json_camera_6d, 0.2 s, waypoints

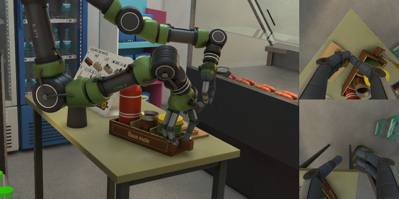R 86 110 1299, -5 96 29, -79 14 -60, 32, tips 0 -25 145, 12 24 146, -12 24 146. L 222 3 1776, -4 96 28, -37 25 -89, 0, tips 0 8 145, 12 -5 146, -12 -11 146. Base. Camera 666, 5 -96 -28
{"right": {"position": [0.086, 0.110, 1.299], "rotation": [0.616, 0.254, -0.746, -0.786, 0.139, -0.602], "gripper": 0.032, "thumb": [0.000, -0.025, 0.145], "index": [0.012, 0.024, 0.146], "middle": [-0.012, 0.024, 0.146]}, "left": {"position": [0.222, 0.003, 1.776], "rotation": [0.927, 0.143, -0.348, -0.374, 0.247, -0.894], "gripper": 0.000, "thumb": [0.000, 0.008, 0.145], "index": [0.012, -0.005, 0.146], "middle": [-0.012, -0.011, 0.146]}, "base": [0.000, 0.000, 0.000]}

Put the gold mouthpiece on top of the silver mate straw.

{"right": {"position": [0.086, 0.109, 1.301], "rotation": [0.616, 0.251, -0.746, -0.786, 0.137, -0.603], "gripper": 0.032, "thumb": [0.000, -0.025, 0.145], "index": [0.012, 0.023, 0.146], "middle": [-0.012, 0.024, 0.146]}, "left": {"position": [0.222, 0.003, 1.778], "rotation": [0.927, 0.141, -0.348, -0.373, 0.243, -0.895], "gripper": 0.000, "thumb": [0.000, 0.001, 0.141], "index": [0.012, -0.004, 0.146], "middle": [-0.012, 0.000, 0.141]}, "base": [-0.005, -0.018, 0.000]}
